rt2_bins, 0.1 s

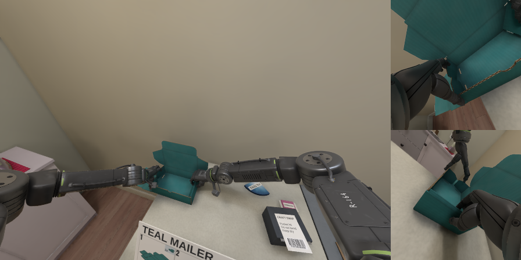R 534 -49 849, 11 18 -98, 49 85 21, 3, tips 12 30 103, 14 53 104, 5 39 53, -8 36 47, -19 35 43. L 566 157 856, 0 0 -100, -96 29 0, 81, tips 4 -10 106, 18 -110 89, 4 -113 91, -11 -111 88, -26 -105 70. Base. Camera 142 -9 1449, 83 -8 -56, -10 -100 0

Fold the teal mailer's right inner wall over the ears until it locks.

0 128 128 127 123 130 127 254 128 128 128 128 128 128 128 128 128 128 128 128 128 128 128 128 128 128 128 128 128 0 128 128 128 128 128 128 128 128 128 128 128 128 128 128 128 128 128 128
